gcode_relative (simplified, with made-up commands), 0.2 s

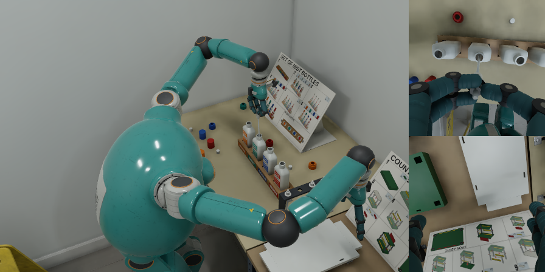R 551 -329 1031, 0 -1 -100, 0 100 -1, 126, tips 0 -75 146, 12 74 147, -12 74 147. L 419 233 1045, -1 3 -100, 23 -97 -3, 0, tips 0 12 129, 12 -3 130, -12 -6 131. Base. Camera 52 -1117 2078, 8 77 -63, 98 -17 -8

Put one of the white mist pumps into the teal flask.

T2 G91 G1 X2.4 Y0.0 Z-32.7
